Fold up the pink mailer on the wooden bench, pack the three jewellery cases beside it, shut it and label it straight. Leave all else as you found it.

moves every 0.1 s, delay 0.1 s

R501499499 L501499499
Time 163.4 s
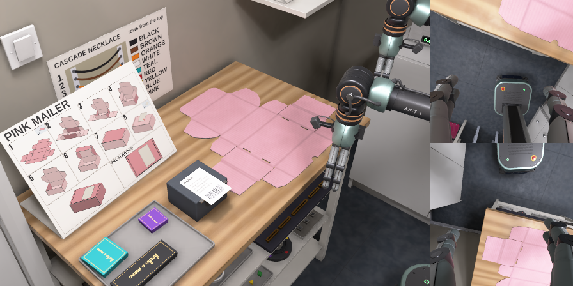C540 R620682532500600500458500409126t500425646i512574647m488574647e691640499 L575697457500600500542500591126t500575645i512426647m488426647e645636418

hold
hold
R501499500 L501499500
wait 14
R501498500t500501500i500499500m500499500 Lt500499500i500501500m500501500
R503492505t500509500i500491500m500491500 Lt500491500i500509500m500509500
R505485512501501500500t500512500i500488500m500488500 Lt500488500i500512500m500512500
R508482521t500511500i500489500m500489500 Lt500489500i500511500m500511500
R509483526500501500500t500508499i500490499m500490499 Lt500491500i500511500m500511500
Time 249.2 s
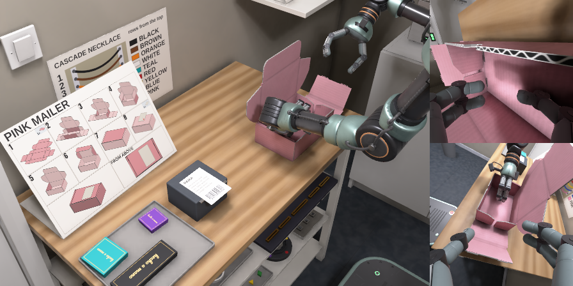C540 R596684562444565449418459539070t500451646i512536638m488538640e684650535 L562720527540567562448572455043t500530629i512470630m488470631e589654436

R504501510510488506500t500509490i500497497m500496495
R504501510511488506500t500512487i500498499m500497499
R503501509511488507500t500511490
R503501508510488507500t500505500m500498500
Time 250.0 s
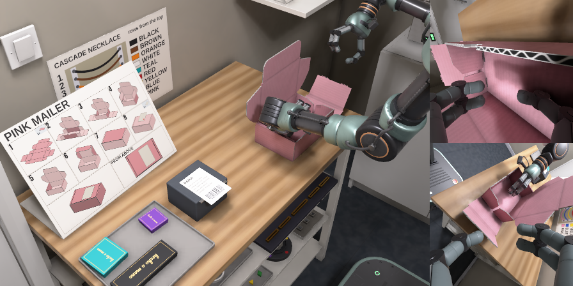C540 R599686570449570450422438493046t500465635i512529631m488528631e682647540 L562720527540568562448572455043t500530629i512470630m488470631e589654436

R502503506510488507500t500504497
R502503506511488507500t500501499i500498499m500498499
R502503504511489506500t500501500i500499500m500500501
R502505503510489506500m500501500
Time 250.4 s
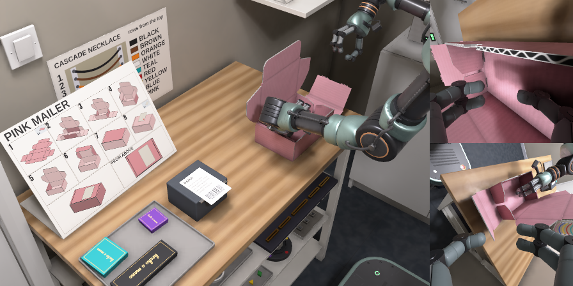C540 R601687573450572452433433469041t500470629i512528630m488528630e682647541 L562720527540568562448572455043t500530629i512470630m488470631e589654436

R503514503508488508500m500501500
R503524503506488509500i500501500
R502536502504490508500
R501542501503493507500
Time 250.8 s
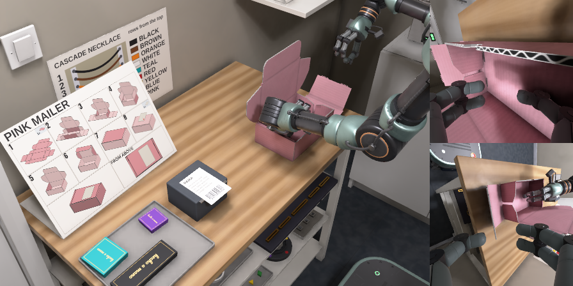C540 R603693575450572452448431450040t500470629i512528630m488528630e682647541 L562720527540567562448572455043t500530629i512470630m488470631e589654436

R500536500502496504500
R499523500
R499511500
hold
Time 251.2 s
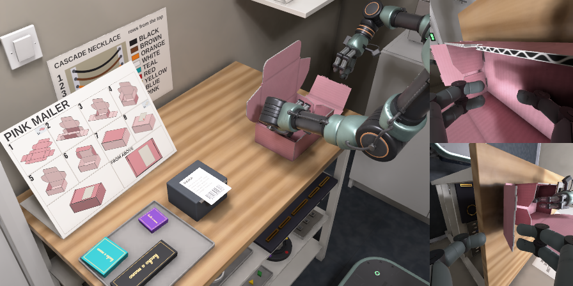C540 R603709575449570450456429445041t500470629i512528630m488528630e676647541 L562720527540568562448572455043t500530629i512470630m488470631e589654436

hold
hold
R498506498
R496514495
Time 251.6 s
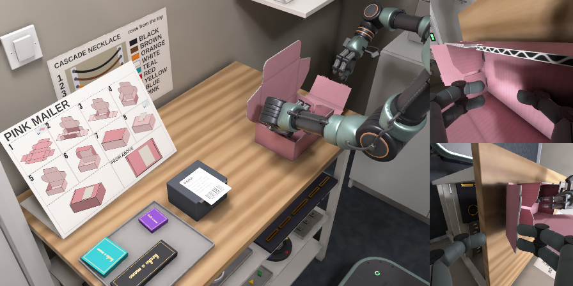C540 R603709575449571451456430444041t500470629i512528630m488528630e676647541 L562720527540568562448572455043t500530629i512470630m488470631e589654436

R492521491
R489524487
R483518481
R479509478
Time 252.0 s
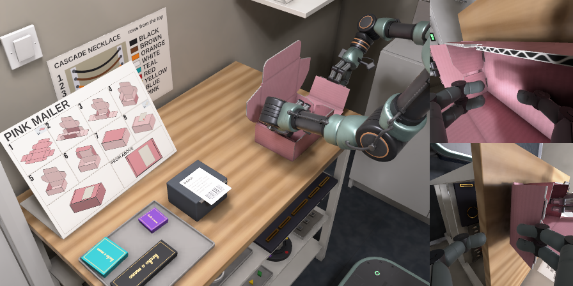C540 R598719570449570450456429445041t500470629i512529630m488528630e670648538 L562720527540568562448572455043t500530629i512470630m488470631e589654436

R477504475
R477501474i500499500
R477497474
R477492476i500499501
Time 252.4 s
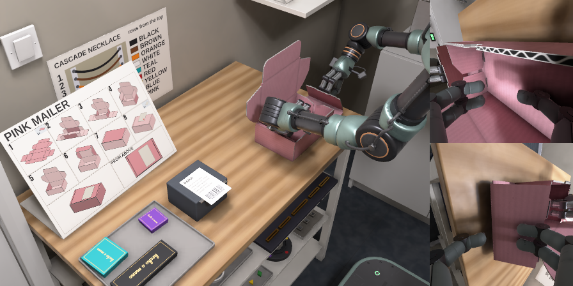C540 R589720560449570451456429444041t500470629i512528630m488528630e667650533 L562720527540568562448572455043t500530629i512470630m488470631e589654436

R479487478
R480484477
R479484477501500499500
R480488478502500498500i500500501
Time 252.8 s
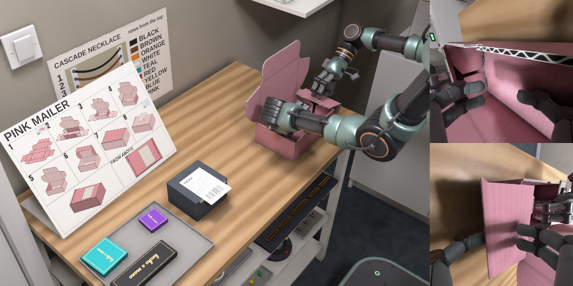C540 R580714550449571451456430444041t500470629i512528631m488528630e665653525 L562720527540568562448572455043t500530629i512470630m488470631e589654436

R484495482506500496500t500501500
R489501488510501494500
R494506493512502493500
R497509497513501494500t500501500
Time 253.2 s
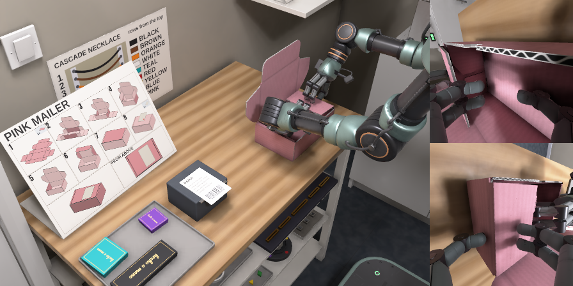C540 R575713544455581462449442436041t500470629i512528631m488528630e660655514 L562720527541567562448573455043t500530629i512470630m488470631e589654436

R498511498514501496500 Lt500508502
R499512498515502498500t500501500
R500512498514502503500
R501512498512501507500
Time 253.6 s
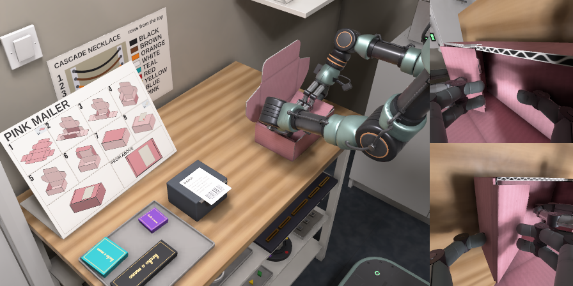C540 R574717544457588479446456428040t500471629i512528631m488528630e659656506 L562720527541567562448573455043t500530629i512470630m488470631e589654436

R501510499509500507500i500499499
R501508499506500505500
hold
R500502500501500501500
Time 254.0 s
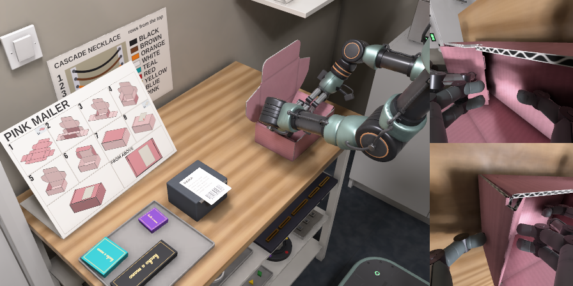C540 R575720544449585489450460423040t500471629i512528631m488528630e663658499 L562720527541567562448573455043t500530629i512470630m488470631e589654436

hold
hold
R499503501501500501500m500496500
R500505502502500502500i500500501m500495500
